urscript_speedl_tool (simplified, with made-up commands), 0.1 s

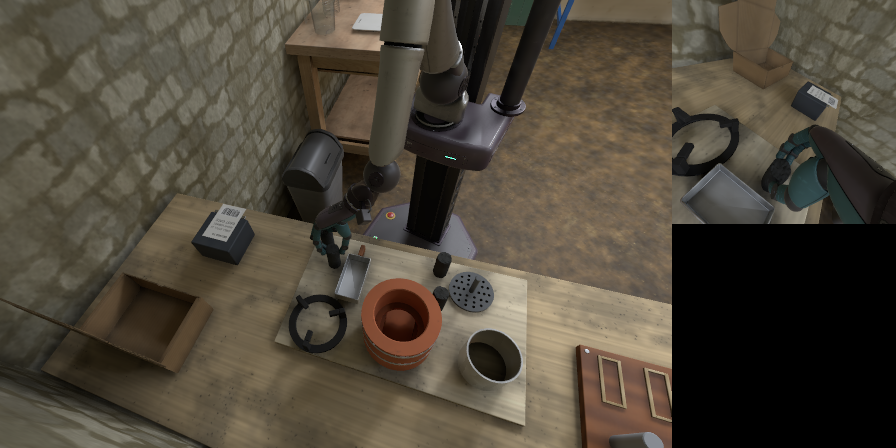R -76 696 424, -5 96 -28, -99 0 14, 30, tips 16 23 125, 24 68 126, 6 68 126, -10 43 56, -22 41 51. Camera 1600, -8 81 58, 100 10 0

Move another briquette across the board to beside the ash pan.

speedl(in_tool([0.019, -0.004, -0.040, -0.03, 0.00, 0.08]), a=5)
rq_move(141)
set_thumb([-0.007, -0.038, 0.000])
set_index([0.002, 0.057, 0.001])
set_middle([0.000, 0.045, 0.001])
set_ring([0.003, -0.005, 0.019])
set_little([-0.007, -0.001, 0.012])
